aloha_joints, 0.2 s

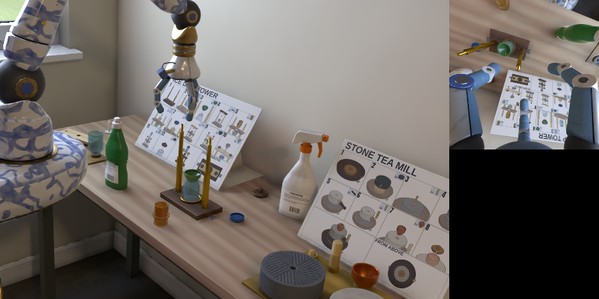R joints 7 17 -4 110 1 53 -87, 465 -79 950, 0 -1 -100, 24 97 -1, 89, tips 0 -53 147, 46 26 147, -46 26 147. Torso joints 495. Base. Camera -466 -1227 1441, 64 67 -37, 74 -67 8
[0.123, 0.296, -0.072, 1.922, 0.010, 0.926, -1.526, 0.63, 0.000, -0.053, 0.147, 0.046, 0.026, 0.147, -0.046, 0.026, 0.147, 0.495, 0.000, 0.000, 0.000]

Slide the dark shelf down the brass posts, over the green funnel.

[0.063, 0.267, 0.000, 1.928, -0.003, 0.953, -1.591, 0.64, 0.000, -0.053, 0.147, 0.046, 0.026, 0.146, -0.046, 0.027, 0.147, 0.495, 0.000, 0.000, 0.000]
